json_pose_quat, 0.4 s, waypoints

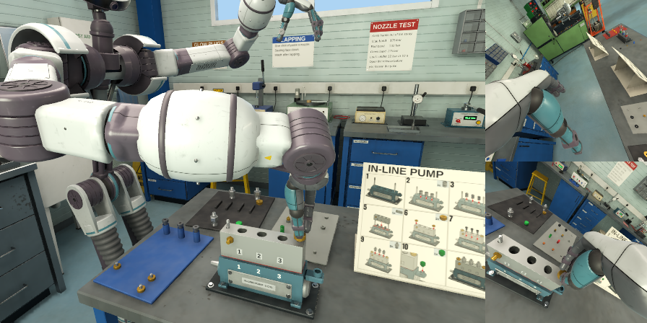R 776 -250 196, 1 -1 -100, -2 100 -1, 5, tips 22 45 153, 34 71 155, 9 70 153. L 634 371 637, -1 0 -100, -96 -27 1, 119, tips 21 14 152, 30 -130 154, 6 -130 154. Base. Camera 873 -817 540, -36 88 -32, 93 37 -3
{"right": {"position": [0.776, -0.250, 0.196], "rotation": [0.003, -0.010, 1.000, -0.007], "gripper": 0.005, "thumb": [0.022, 0.045, 0.153], "index": [0.034, 0.071, 0.155], "middle": [0.009, 0.070, 0.153]}, "left": {"position": [0.634, 0.371, 0.637], "rotation": [0.003, 0.798, -0.603, -0.003], "gripper": 0.119, "thumb": [0.021, 0.014, 0.152], "index": [0.030, -0.130, 0.154], "middle": [0.006, -0.130, 0.154]}, "base": [0.000, 0.000, 0.000]}

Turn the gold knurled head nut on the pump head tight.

{"right": {"position": [0.774, -0.252, 0.188], "rotation": [0.004, 0.309, 0.951, -0.001], "gripper": 0.007, "thumb": [0.022, 0.045, 0.154], "index": [0.034, 0.072, 0.154], "middle": [0.009, 0.074, 0.157]}, "left": {"position": [0.636, 0.370, 0.638], "rotation": [0.002, 0.798, -0.603, -0.003]}, "base": [-0.001, -0.001, 0.000]}
